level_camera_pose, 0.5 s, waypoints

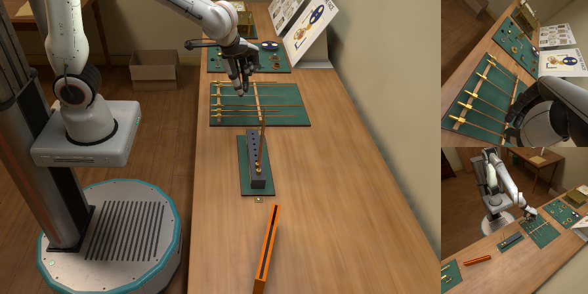R 78 614 983, 26 95 -19, 25 12 96, 9, tips 22 51 177, 33 81 178, 9 81 178, -14 57 93, -30 56 85. Base. Camera 743, 1 67 74, 100 -1 0
R520653496526595481525512596009t500500500i500500500m500500500r500500500l500500500 B500500500

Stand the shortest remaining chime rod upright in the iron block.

R518671501502599512498488599008m499500500
